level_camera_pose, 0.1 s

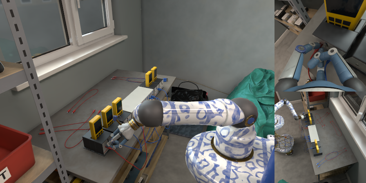R -167 687 732, -79 54 -29, 15 62 77, 12, tips 0 -9 145, -18 -11 96, -9 8 147. Base. Camera 1501, -2 47 88, 100 4 0
R458672433421554471515562577012t500500500i500500500m500500500 B500500500

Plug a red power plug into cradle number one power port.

R458672433421554471515562577005t500503493m504492494
